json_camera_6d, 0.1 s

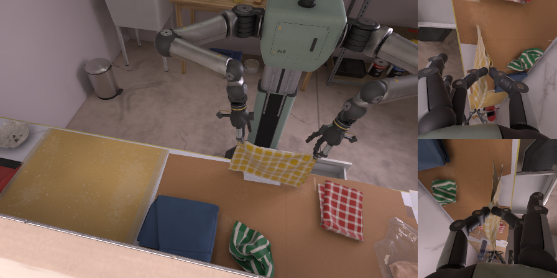R 138 3 1092, 15 80 57, 27 -59 76, 0, tips 0 -3 143, 23 83 143, 0 14 144, -23 77 146. L 433 60 1049, -32 71 63, -15 62 -77, 0, tips 0 11 145, 23 -77 145, 0 -6 147, -23 -77 145. Base. Camera 1979, 1 -61 -79
{"right": {"position": [0.138, 0.003, 1.092], "rotation": [-0.950, -0.040, 0.309, 0.272, -0.593, 0.758], "gripper": 0.000, "thumb": [0.000, -0.003, 0.143], "index": [0.023, 0.083, 0.143], "middle": [0.000, 0.014, 0.144], "ring": [-0.023, 0.077, 0.146]}, "left": {"position": [0.433, 0.060, 1.049], "rotation": [0.938, 0.336, 0.089, -0.147, 0.616, -0.774], "gripper": 0.000, "thumb": [0.000, 0.011, 0.145], "index": [0.023, -0.077, 0.145], "middle": [0.000, -0.006, 0.147], "ring": [-0.023, -0.077, 0.145]}, "base": [0.000, 0.000, 0.000]}

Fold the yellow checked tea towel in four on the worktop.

{"right": {"position": [0.144, -0.022, 1.098], "rotation": [-0.949, -0.032, 0.312, 0.272, -0.579, 0.768], "gripper": 0.000, "thumb": [0.000, 0.004, 0.139], "index": [0.023, 0.089, 0.140], "middle": [0.000, 0.003, 0.140], "ring": [-0.023, 0.077, 0.145]}, "left": {"position": [0.439, 0.034, 1.056], "rotation": [0.938, 0.334, 0.093, -0.137, 0.604, -0.785], "gripper": 0.000, "thumb": [0.000, -0.001, 0.140], "index": [0.023, -0.077, 0.145], "middle": [0.000, 0.012, 0.138], "ring": [-0.023, -0.077, 0.145]}, "base": [0.000, 0.000, 0.000]}
